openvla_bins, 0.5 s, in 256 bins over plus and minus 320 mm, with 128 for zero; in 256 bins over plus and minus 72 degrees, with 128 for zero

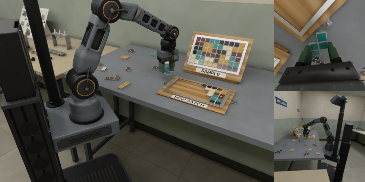R 156 -119 1094, 1 87 50, -91 21 -35, 48. Base. Camera 500, -1 -87 -50

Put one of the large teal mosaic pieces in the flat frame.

170 148 103 128 90 106 103 128 128 128
